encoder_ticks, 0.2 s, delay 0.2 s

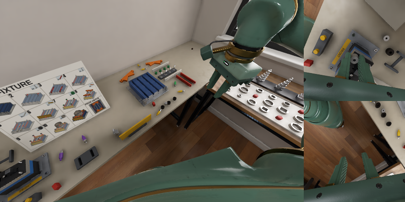R joints 89 71 -59 136 -126 139 -74, 308 -290 297, 0 -1 -100, 100 -3 0, 34. L joints 75 112 -96 118 107 -77 -16, 226 540 99, -1 0 -100, 70 72 -1, 17. Torso joints 374. Base. Camera 125 -19 553, 59 -15 -80, -25 -97 0
3065,2856,1372,3601,610,3633,1203,34,2905,3326,955,3392,3263,1172,1867,17,374,0,0,2048

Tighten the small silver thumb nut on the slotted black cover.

3066,2856,1372,3600,610,3634,1203,34,2902,3324,957,3392,3263,1172,1783,11,374,0,0,2048
